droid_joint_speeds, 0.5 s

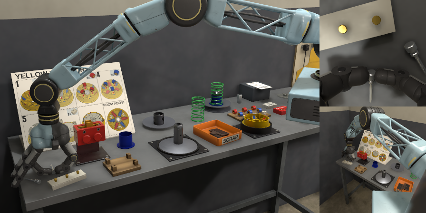R joints -31 72 2 54 -2 52 -17, 817 480 3, 2 3 -100, 64 77 3, 6, tips 0 -17 157, 30 112 168, 0 12 159, -30 112 168. Torso joints 610. Camera 69 1185 568, 44 -84 -33, -89 -46 0

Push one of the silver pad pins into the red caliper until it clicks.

[0.00, -0.04, 0.00, 0.02, 0.00, 0.02, 0.00, 1.00, 0.000, 0.028, -0.021, 0.000, -0.015, 0.009, 0.000, -0.037, -0.036, 0.000, -0.012, 0.007, 0.000]
